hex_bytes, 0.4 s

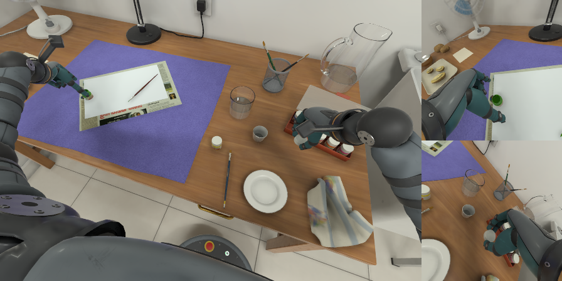R 241 429 270, 0 100 0, -2 0 100, 26, tips 16 26 124, 24 67 125, 6 68 125, -10 43 56, -22 41 51. L -460 464 513, 26 94 23, 66 0 -75, 63, tips 15 6 125, 15 -100 126, 7 -43 74, -10 -40 66, -22 -39 60. Camera 1281, 0 85 53, 100 0 0

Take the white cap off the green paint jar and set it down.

803800A12800800800E36800800800800800800800800800800800800800800800800800800800800800596800800800800800800800800800800800800800800800
